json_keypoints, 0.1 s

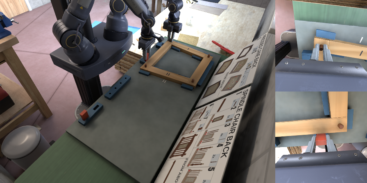R 319 97 76, 0 2 -100, 0 -100 -2, 29. L 351 357 62, 0 0 -100, 100 0 0, 12. Base. Camera 752 -664 719, -37 56 -74, 84 54 0
{"right": {"points": [319.5, 95.4, 196.2, 319.5, 121.7, 76.6, 319.4, 72.8, 75.9]}, "left": {"points": [351.1, 356.7, 181.7, 366.7, 356.7, 61.7, 335.1, 356.7, 61.7]}, "base": [0.0, 0.0, 0.000]}

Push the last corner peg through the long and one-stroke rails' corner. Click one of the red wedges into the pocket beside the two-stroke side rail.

{"right": {"points": [320.0, 98.4, 189.6, 319.6, 107.8, 69.6, 319.6, 87.8, 69.6]}, "left": {"points": [351.0, 356.1, 181.7, 360.7, 356.1, 61.7, 340.7, 356.1, 61.8]}, "base": [0.0, -0.1, 0.000]}
